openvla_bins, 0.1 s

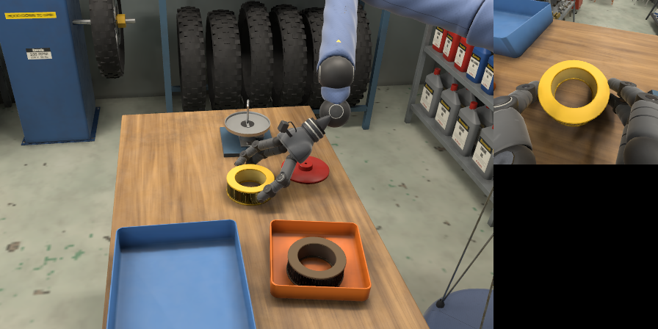R 18 35 1309, -77 63 10, -34 -54 77, 117, tips 0 -73 177, 15 66 178, -15 66 178. Camera 805, 3 -82 -56

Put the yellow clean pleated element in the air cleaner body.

128 128 128 128 128 128 167 128 128 128 128 128 128 128 128 128
